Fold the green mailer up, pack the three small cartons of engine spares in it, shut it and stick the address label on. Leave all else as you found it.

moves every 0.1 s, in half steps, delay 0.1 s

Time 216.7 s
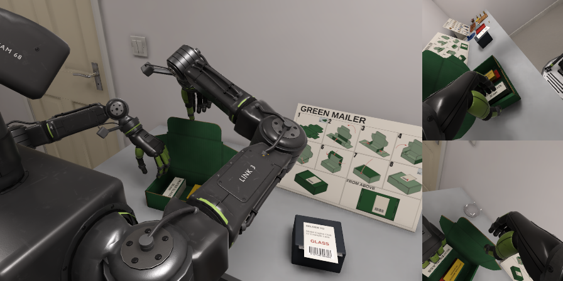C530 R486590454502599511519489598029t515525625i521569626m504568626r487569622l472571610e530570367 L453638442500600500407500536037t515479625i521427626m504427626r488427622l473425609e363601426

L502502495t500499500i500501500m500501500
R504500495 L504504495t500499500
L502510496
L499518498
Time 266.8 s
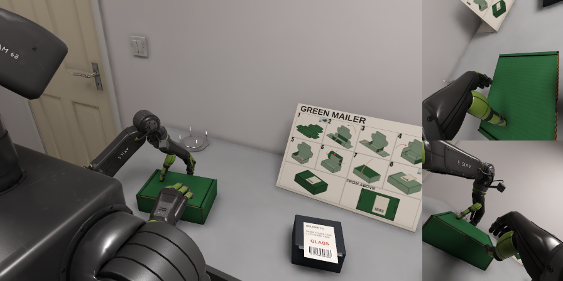C530 R475639407522565573519424562031t515524624i521569625m504570626r488570622l473572609e502652297 L470647450487599494412485455087t516505625i521403626m504402625r488399622l472399604e402633406

R500498500 L497504499503500494500
Li500501500
Li500501500
hold
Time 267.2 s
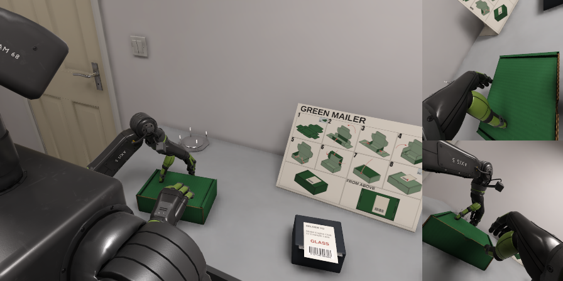C530 R475639407523565573519424562031t515524624i521569625m504570626r488570622l473572609e502652297 L471648449491599496411490455093t515508624i521400625m504400625r488399622l472399604e400634404

Lt499499500
Lt499498500
hold
R498500501
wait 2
Lt500498501
hold
R499498498t500499500i500502500m500499499 Lt500497501
Rt500491502i499511502m500491494r500495497l500499500
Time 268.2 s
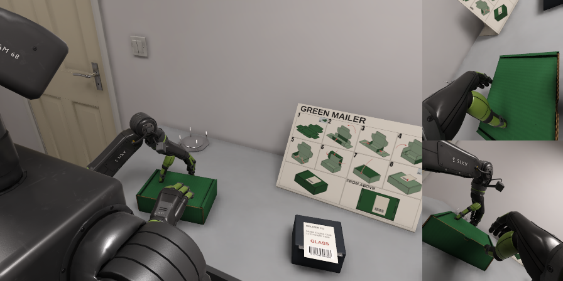C530 R475639407523564573519424562031t515524624i521570625m504570625r488570622l473572609e502652297 L471648449491600496411490455093t515507624i521400625m504400625r488399622l472399604e400634404

Rt500479502i497524502m501478477r501481485l503486495
Rt500469499i495528499m501477463r502470464l506471481
Rt500472497i497525496m500484460r502477454l506470462
Ri496515496m500493471r501490461l504482458
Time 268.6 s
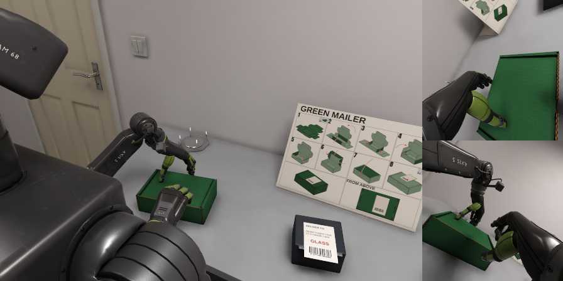C530 R475639407523564573519424562060t515496625i518596627m505545589r489540588l478544590e502652297 L471648449491599496411490455092t515507624i521400625m504400625r488399622l472399604e400634404

Ri498509497m501498489r501499482l501495472
Ri498503499m501500495l500500489
Rm501500497r500500498
Rr500500498l500500498 L498494501
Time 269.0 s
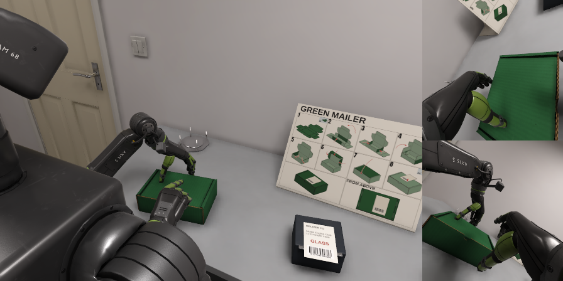C530 R475639407523565573519424562072t515488623i515606624m506543576r490539570l479539563e502652297 L471648449491599496411490455092t515507624i521400625m504400625r488399622l472399604e400634404

Rm500500499 L498472505
Rr500500498l500500498 L493450508501502497500
L483440507501504497500t500501500
Rr500501499l500500499 L456442504502510496500t500489500i500513500m500512500r500511500l500510504e467480528
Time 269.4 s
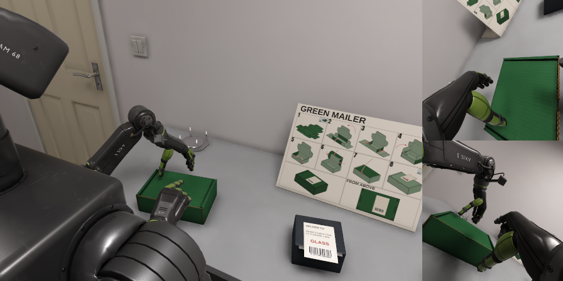C530 R475639407523565573519424562072t515488623i515605624m506544574r490539567l479539561e502652297 L469639451492600496411491456090t515505625i521400625m504400625r488399622l472399604e401631408

L424448504502516495500t500490500e427484530
L401454503501520493500t500491499i500512500m500512500r500511499e413488522
L394456503502522492500t500493499i500512500m500512500r500511500l500511502
L394456503502524492500t500490500i500513500m500512500r500512500l500515501
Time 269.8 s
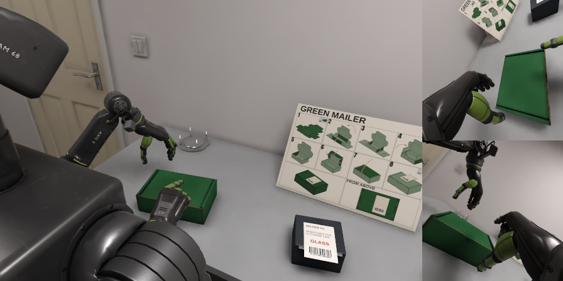C530 R475639407523565573519424562072t515488623i515605624m506544574r490540566l478539560e502652297 L450629452497600499405496469064t515494624i521415625m504414626r488413622l472411609e384629412

L395456505501524493500t500488500i500512500m500512500r500512500l500514501
L419466503502518495500t500489500i500512500m500512500r500512500l500511500
L462482501t500491500i500510500m500512500r500512500l500510500
Lt500490500i500505500m500506500r500507500l501504500
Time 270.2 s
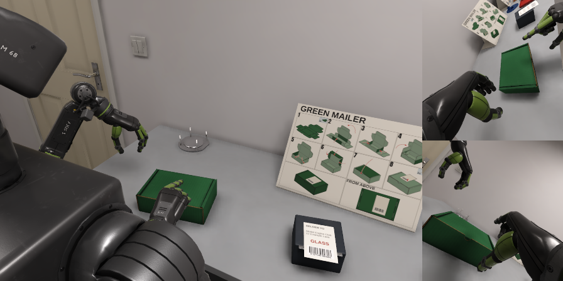C530 R475639407523565573519424562072t515488623i515605624m506544574r490540566l478539560e502652297 L434623453501600501402501481039t515482625i521429625m504428626r488426622l472426610e374627413

Lt500494500r500506500l501504500
Lt500495499i500505499m500503499
Lt500496500i500502500m500503500
Lt500493498i500504499m500503499
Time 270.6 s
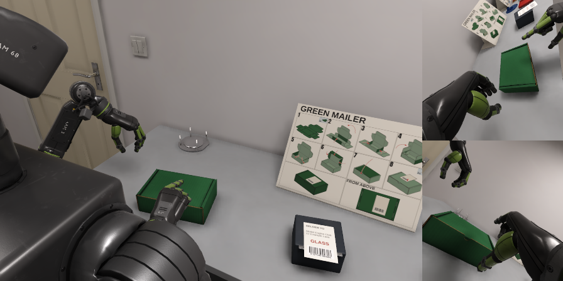C530 R475639407523565573519424562072t515488623i515605624m506544574r490540566l478539560e502652297 L434623454500600500402501481024t515474624i521436625m504434625r488434622l473432610e374627413

L502496496t501484496i500507498m500504499
L502496496t500497500i500501500m500501500
Lt500504502i500497501m500499501
Lm500498501
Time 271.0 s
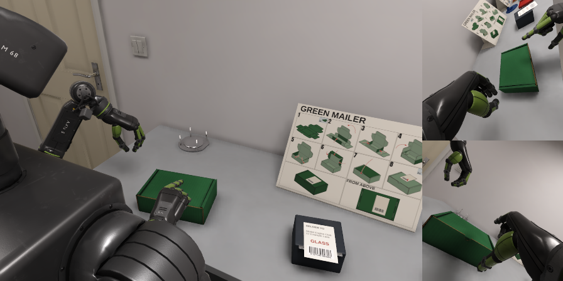C530 R475639407523565573519424562072t515488623i515605624m506544574r490540566l478539560e502652297 L434623453500600500402501481015t515467623i521438625m504436625r488434622l473432610e374626413

hold
Lt500502500 B499500500
B490500500
B475501500
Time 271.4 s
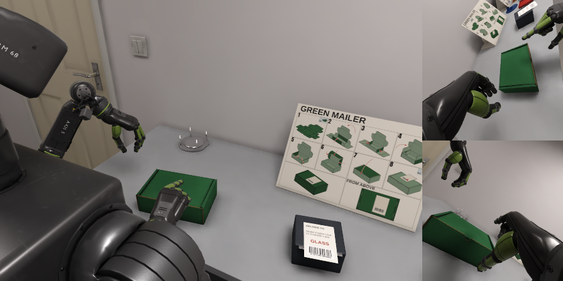C530 R475639407523565573519424562072t515488623i515605624m506544574r490540566l478539560e502652297 L434623453500600500402500481022t515472625i521435625m504435625r488434622l473432610e374626413

B462502500
B455502500
B457501500
B469501500
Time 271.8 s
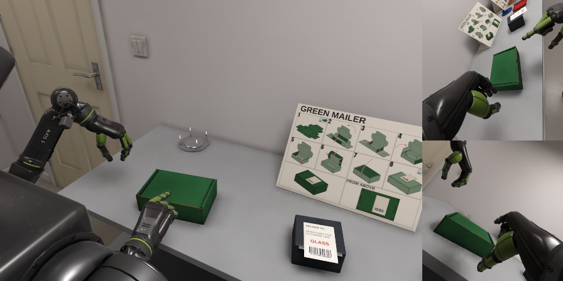C530 R466639392523564573519423562071t515488623i515605624m506544574r490540566l478539560e495652284 L425622438501600501402501481022t515472624i521435625m504435625r488434622l473432610e366627400

B486501500
hold
hold
hold
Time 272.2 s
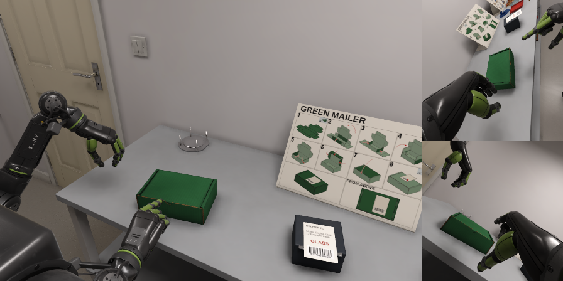C530 R464639388523565573519424562071t515488623i515605624m506544574r490540566l478539560e491652278 L423623434500600500402500481022t515472624i521435625m504435625r488434622l473432610e363626393

hold
hold
hold
hold
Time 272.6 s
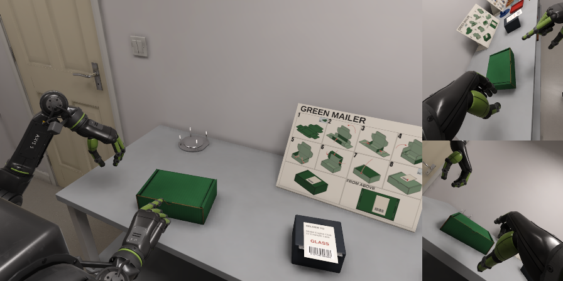C530 R463639387523564573519424562072t515488623i515605624m506544574r490540566l478539560e491652277 L422622433501600501402501481022t515472624i521435625m504435625r488434622l473432610e363627393

hold
hold
R555492492t500504501i500495501
R611486485500498500500t500511501i500488501
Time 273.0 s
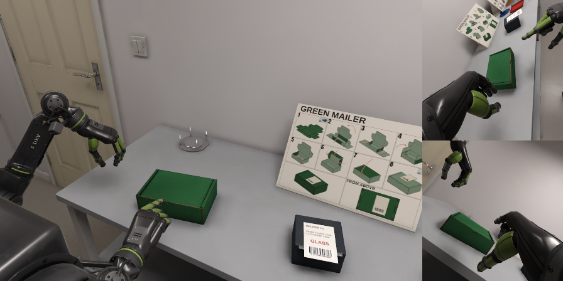C530 R468639387523565573519424562070t515489623i515603625m506544574r490540566l479539560e494651276 L423623434501600500402501481022t515472624i521435625m504435625r488434622l473432610e363626394

R634484484t500511501i500488501e618444461
R632484485t500513500i500492499e612434459
R629482484502498499500t500512500i500491499e602424453
R627482481t500513500i500489500e589414447
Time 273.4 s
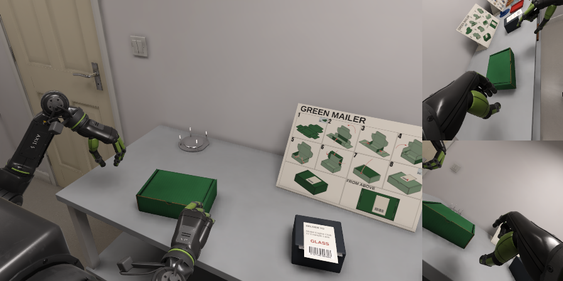C530 R497636384521564573518424562048t515504624i515589625m506544574r490540566l479539560e519636267 L423623434500600500402500481022t515472624i521435625m504435625r488434622l473432610e363627393

R626484470t500513500i500487500e575406437
R624484459500500500500t500512500i500487500e559400430
R618486445t500510500i500488500e542398423
R609484436500500500500t500509500i500489500
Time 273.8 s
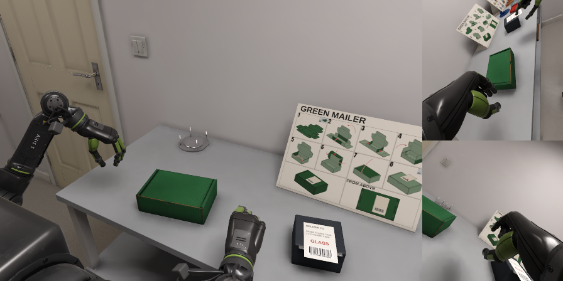C530 R525632375521565574518424562025t515518624i515573625m506544574r490540566l479539560e532614251 L423623434500600500402501481022t515472624i521435625m504435625r488434622l473432610e363626393

R591484434502498499500t500508500i500495500
R582486437t500500499i500497500
R582488437500500500500t501513497i502485496m500500498r500500498l500501498
R584486436t500503499i500496499m500500499r500500499l500500499
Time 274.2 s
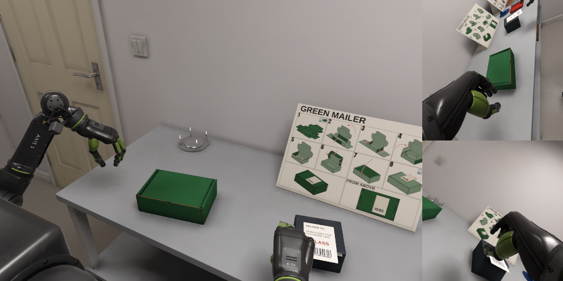C530 R541630363519564574516423562017t515524624i515568625m506544574r490540566l478539560e530605239 L423622433500600500402501481022t515472624i521435625m504435625r488434622l473432610e363627393

R586484433t501516496i502486495m500500498r500500498l501501498
R580486434502500499500t499497501i499504501m500500501r500500501l501500501
R550492455t501508498i501493498m500500499r500500499l500500499
Rt499492503i498510504m500500502r500500501l500500501
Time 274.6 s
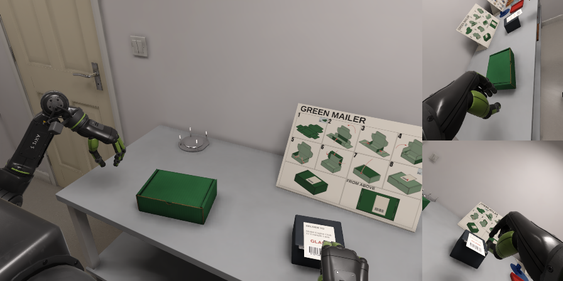C530 R560628349519564574517423562004t515533622i516558623m506543573r490540565l479539559e515614230 L423622433500600500402500481022t515472624i521435625m504435625r488434622l473432610e363626394

Ri499508502r500500501
hold
hold
hold
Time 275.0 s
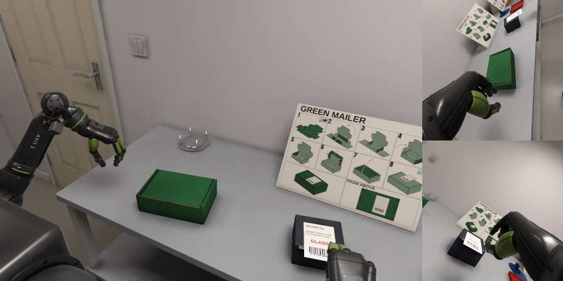C530 R560628349519564574517423562013t515527625i515566625m506544575r490540566l479539559e515614230 L423622434500600500402500481022t515472624i521435625m504435625r488434622l473432610e363626394

R501518511
R505540525
R505548529
R504548528e490546535
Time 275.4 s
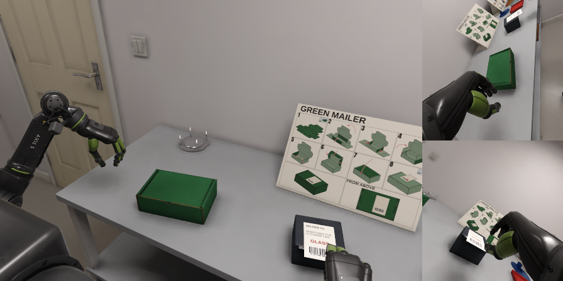C530 R561635353519564574516423562013t515527625i515566625m506544575r490540566l479539559e514621236 L423622433500600500402500481022t515472624i521435625m504435625r488434622l473432610e363626393

R504546528499502498500e488544536
R505540529
R506528531
R505516534
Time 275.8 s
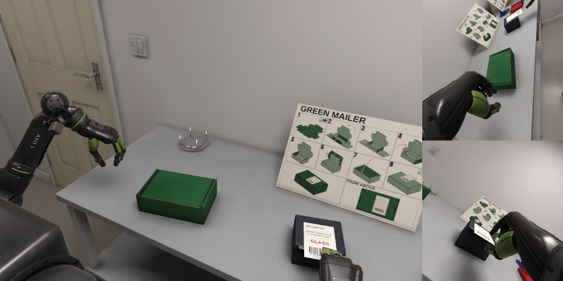C530 R562644360520564574516423562013t515527625i515566625m506544575r490540566l479539559e513629244 L423622434500600500402500481022t515472624i521435625m504435625r488434622l473432610e363626393

R507506533
R506500527
R502498515
R499498503
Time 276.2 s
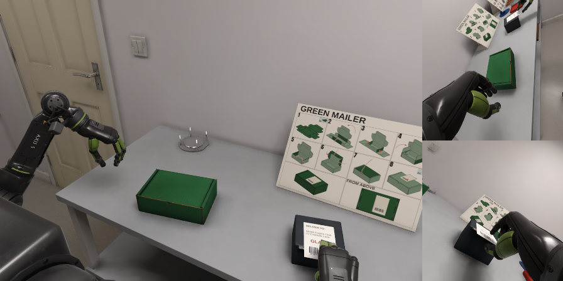C530 R564645366520564574516423562013t515527625i515566625m506544575r490540566l479539559e516630248 L423623434500600500402500481022t515472624i521435625m504435625r488434622l473432610e363626393

hold
Rt500507500i500496500
hold
hold
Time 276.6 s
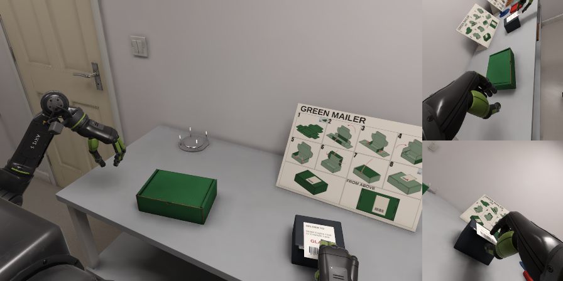C530 R564645366520564574516423562007t515531625i516564625m506544575r490540566l479539559e517630249 L423622433500600500402500481022t515472624i521435625m504435625r488434622l473432610e363626393

Rt500506499i500496500
Rt500505500i500496501
Ri500496500
Rt500504500i501495500
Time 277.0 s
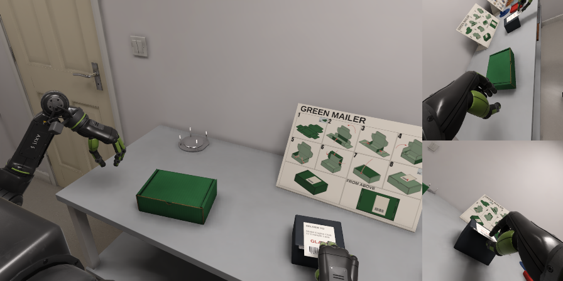C530 R564645366520564574516423562000t515537624i516560626m506544575r490540566l479539559e517630249 L423622434500600500402500481022t515472624i521435625m504435625r488434622l473432610e363626393

Rt500505500i501493500
Rt500505500i501495500
Rt500501499i500498499
Rt501505497i501495497m500500499r500500499l500500499
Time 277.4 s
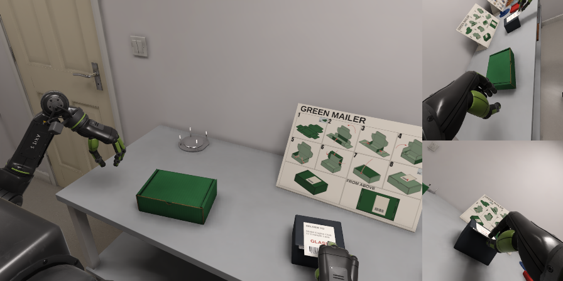C530 R564645366520564574516423562000t515539625i516556627m506544575r490540566l479539559e517630249 L423622433500600500402500481022t515472624i521435625m504435625r488434622l473432610e363626393

Rt501509496i501490496m500500497r500500497l500500497
Rt501511496i502488495
Rt501509497m500500497r500500497l501500497
Ri502489496m500500497r500500497l501501498
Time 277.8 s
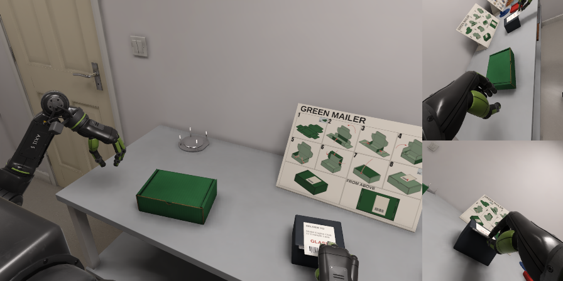C530 R564645366520564574516423562000t515542623i516555625m507544572r490540563l479539557e517630249 L423622434500600500402500481022t515472624i521435625m504435625r488434622l473432610e363626393

Rm500500497l501501498
Rm500500497r500500497l500500498
R497496499m500500497r500500497l500500498
R498488501
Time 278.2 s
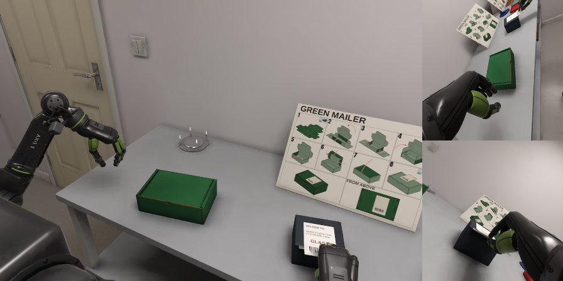C530 R564645366520564574516423562000t515542623i516555625m507544568r491540560l479540554e517630249 L423622434500600500402500481022t515472624i521435625m504435625r488434622l473432610e363626393

R498478501m500500497r500501498l500501498
R498472501
R498470501m500500497r499501498l500501498
R498466504
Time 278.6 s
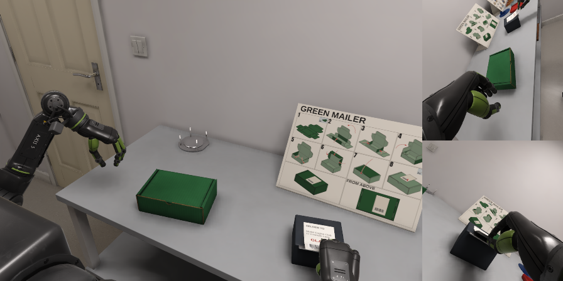C530 R564641366520564574517423562000t515542623i517553625m507544565r491541558l479541552e520626247 L423623434500600500402500481022t515472624i521435625m504435625r488434622l473432610e363626393

R498460504
R500456504m500501498r500502499
R499454503
R498448497
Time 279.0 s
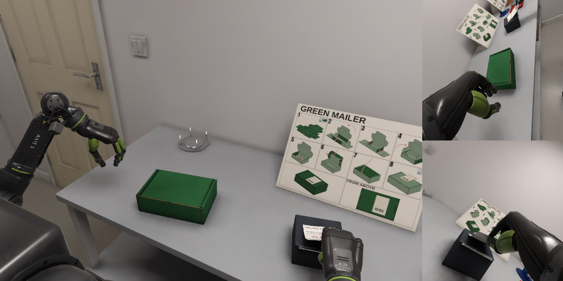C530 R564631367520564574517423562000t515542623i517553625m507545563r490542556l478541551e528614245 L423623434500600500402500481022t515472624i521435625m504435625r488434622l473432610e363626393

R496442489
R493434483
R492434482
R490434474
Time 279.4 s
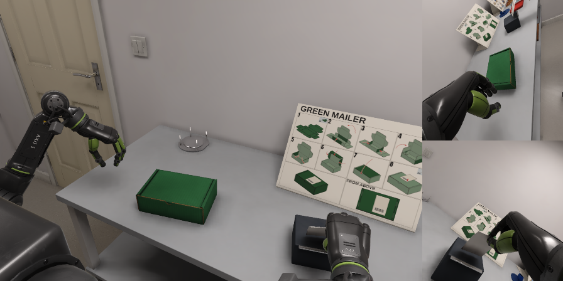C530 R564618364520564574517423562000t515542623i517553625m507545562r490543556l478541551e533600240 L423622433500600500402500481022t515472624i521435625m504435625r488434622l473432610e363626393

R488432463
R488444467
R491470484
R495490496500500500500
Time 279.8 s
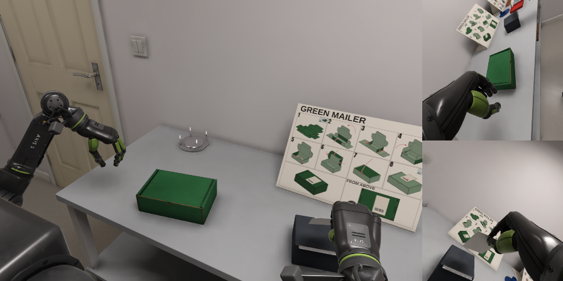C530 R562608358520564574516423562000t515542623i517553625m507545562r490543556l478541551e532589235 L423622433500600500402500481022t515472624i521435625m504435625r488434622l473432610e363626393

R500496500
hold
hold
R474502515510500497500 L514500513500504500500
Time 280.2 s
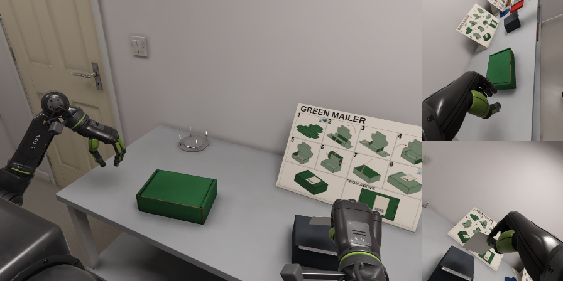C530 R562608359520564574517423562000t515542623i517553625m507545562r490543556l478541551e532589235 L423623434500600500402500481022t515472624i521435625m504435625r488434622l473432610e363626393

R450506533519500496500 L533502525500506500500
R441506543524500493500 L540504530500508500500
R435508551524500493500 L546506536500510500500
R416506564522500494500 L557506544500512500500
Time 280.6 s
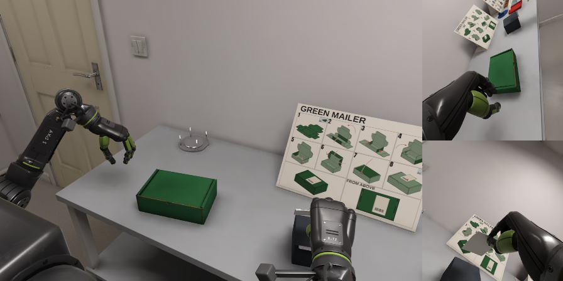C530 R551609368523551583514414549000t515542623i517553625m507545562r490543556l478541551e530607241 L432624440500600500401500487022t515472624i521435625m504435625r488434622l473432610e370623398

R404504573518502495500 L568508551502514499500
R398502579512502498500 L573508555502514499500
R398500579 L561506546502512499500
R398500579502500499500e498558609 L529502523502506499500
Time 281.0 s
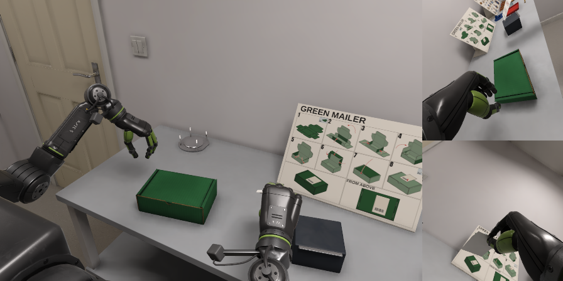C530 R530610386525542587512409540000t515543623i517553625m507545562r490543556l478541551e532620259 L447626451500600499400499497022t515472624i521435625m504435625r488434622l473432610e382613403

R396498580e482562618 L505498504
R394498581e465562621
R394500581498500501500e452556622
R397502582497500502500e442548620
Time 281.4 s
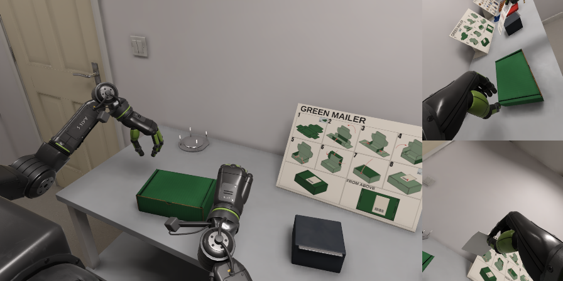C530 R508610404526542587512409540000t515542623i517553625m507545562r490543556l478541551e525634285 L448626452500600500400500498022t515472624i521435625m504435625r488434622l473432610e383613403

R400506582492500502500e436536619
R403514580484500504500e433520614
R402522579476500507500e431506613
R404528578468500509500e435490613
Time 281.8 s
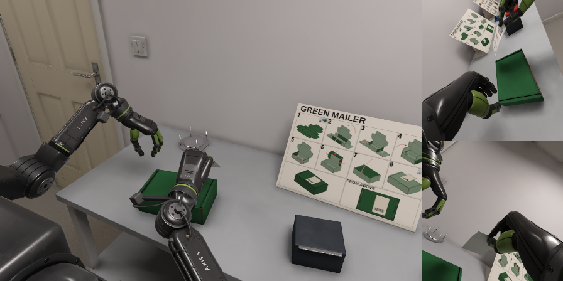C530 R489613420525550583514413548000t515543623i517553625m507545562r490543556l478541551e514639305 L448626452500600500400500498022t515472624i521435625m504435625r488434622l473432610e383613403

R419528564471500510500e449478596
R456514532482500505500
R491504505
hold
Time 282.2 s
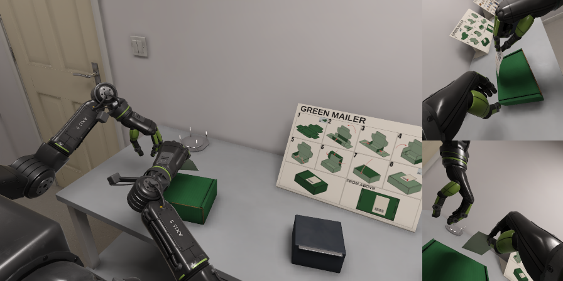C530 R475618431523564573518424562000t515543623i517553625m507545562r490543556l478541551e503636324 L448626452500600500400500498022t515472624i521435625m504435625r488434622l473432610e383613403

hold
hold
hold
R503498498
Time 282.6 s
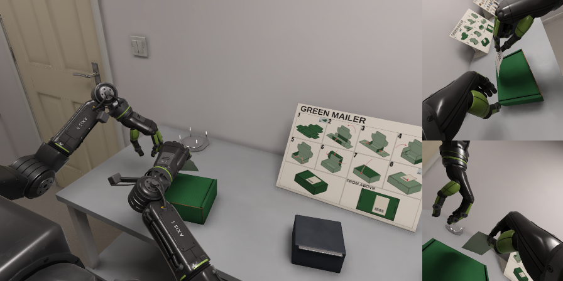C530 R475618431522564573519424562000t515543623i517553625m507545562r490543556l478541551e504636324 L448626452500600500400500498022t515472624i521435625m504435625r488434622l473432610e383613403

hold
hold
hold
R493524504500506500500 L519498494
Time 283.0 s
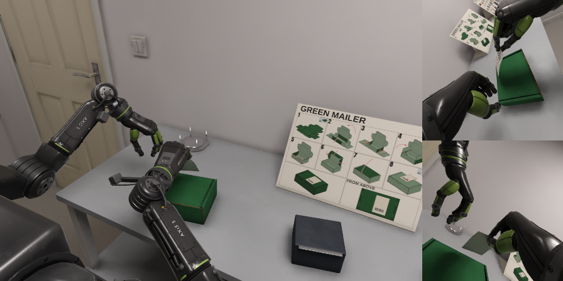C530 R476618431522564573519424562000t515543623i517553625m507545562r490543556l478541551e504636323 L448626452500600500400500498022t515472624i521435625m504435625r488434622l473432610e383613403

R488548507500510500500 L541500491
R487550498502508499500 L550500487
R492538486 L549498486
R493534479503500501500e501514477 L548498487
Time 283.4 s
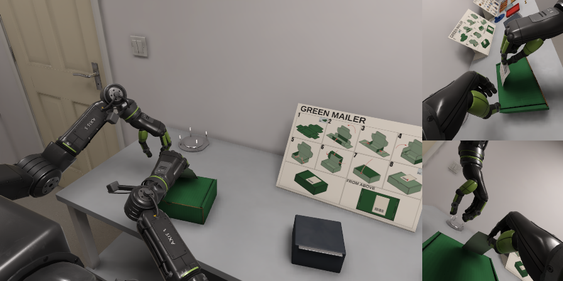C530 R474627432526564572521423560000t515543623i517553625m507545562r490543556l478541551e499639322 L456626451500600500400500498022t515472624i521435625m504435625r488434622l473432610e388612403

R492532474503500501500 L548500487
R492530474503500498500 L548500487e524484502
R492532477503500498500 L548498487
R495536482506500499500 L544498489
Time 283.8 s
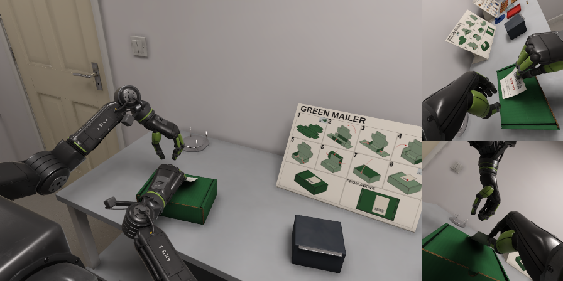C530 R472635426527562574521422558000t515543623i517553625m507545562r490543556l478541551e498643315 L468627448500600500400500498022t515472624i521435625m504435625r488434622l473432610e395609403

R496536484508500498500 L546500488
R499522489 L546500488
L544502489
R499498498 L527520491
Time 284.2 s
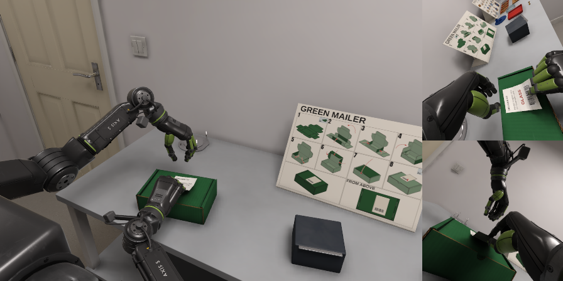C530 R471641425527559576520419556000t515543623i517553625m507545562r490543556l478541551e497645311 L477627446500600500400500498022t515472624i521435625m504435625r488434622l473432610e400607402

L507538492
L498546492
R499498498502500499500t501506498i501494498 L496546493
Rt500502499i500498499 L496548493
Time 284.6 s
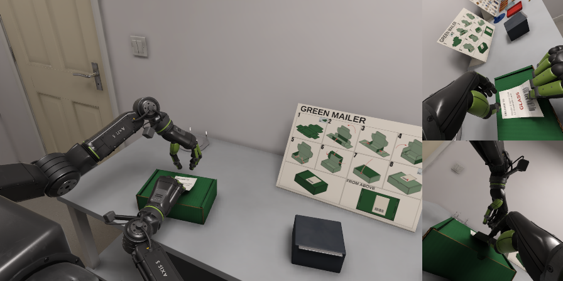C530 R471641425527559576520419555000t515543623i517553625m507545562r490543556l478541551e497645311 L479637444500600500400500498022t515472624i521435625m504435625r488434622l473432610e401611400

R501498497t500499500i500501500 L498544492
Rt500497500i500503500 L497526495
Rt500495500i499505500 L498506497
Rt500490501i499508500m500499505r500500503l500500503
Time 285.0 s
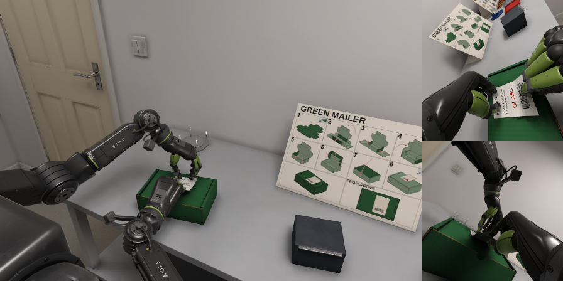C530 R471641425528559576520419555000t515541623i517555625m507545562r490543556l478541551e497645311 L479643444500600500400500498022t515472624i521435625m504435625r488434622l473432610e400614398

Rt500488501m500499504r500499504l500499503
Rt500489501m500499508r500498507l501498506
Rt500492501m500500505r500499504l500499504 L499500498
Rt500495500r500501503l500500503 L499504498
